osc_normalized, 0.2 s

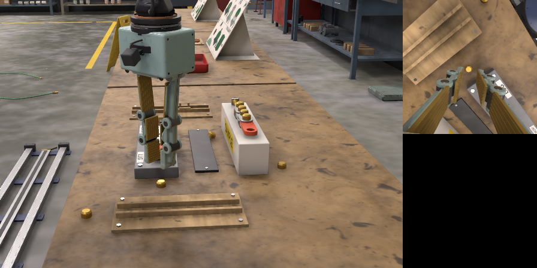R 778 -125 931, 0 2 -100, -70 71 1, 31. Camera 785 -1058 1303, 7 94 -34, 100 -8 0

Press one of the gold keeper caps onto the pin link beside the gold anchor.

[0.000, -0.023, -0.068, -0.001, 0.008, -0.047, 0.65]
